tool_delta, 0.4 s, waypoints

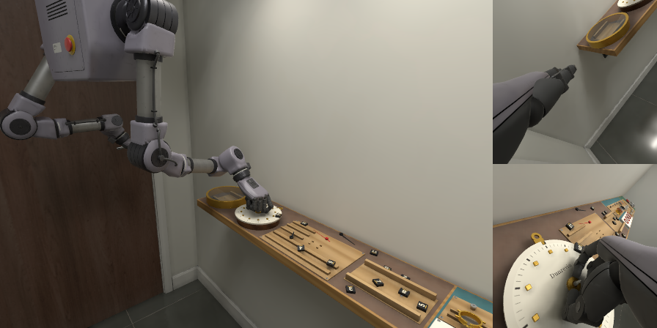R 43 444 898, 1 100 0, 81 0 -59, 9, tips 16 29 106, 22 62 106, 5 44 71, -11 40 64, -27 38 57. L -482 358 1183, 0 100 0, -95 0 -32, 29, tips 56 -104 75, 30 -143 96, 5 -153 102, -20 -145 97, -44 -123 85. Base. Camera 466, 0 28 96, 100 0 0

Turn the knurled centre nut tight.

R497506482500500500510t499493502i500507503m500500503r500500502l500500502 L500500500500500500499t500500500i500500500m500500500r500500500l500500500
